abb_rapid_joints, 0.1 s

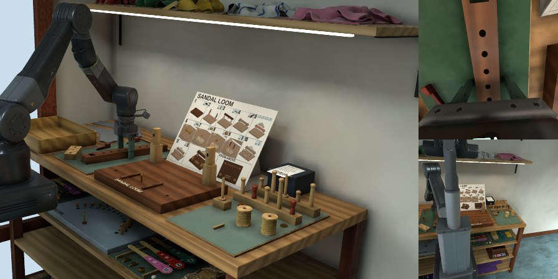R joints -20 53 82 0 44 25, 582 123 25, 0 0 -100, -9 -100 0, 72. Torso joints 480. Base. Camera -520 -1515 626, 66 70 -26, 73 -68 5
MoveAbsJ [-20.2,52.9,82.4,-0.1,44.4,25.3], vmax, fine, tool0;
g_MoveTo 72.3;
Set_torso [480.4];
Set_base [0.0,0.0,0.0];

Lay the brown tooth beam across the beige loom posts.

MoveAbsJ [-20.2,53.0,82.2,-0.1,44.7,25.2], vmax, fine, tool0;
g_MoveTo 35.3;
Set_base [-0.2,0.1,0.0];
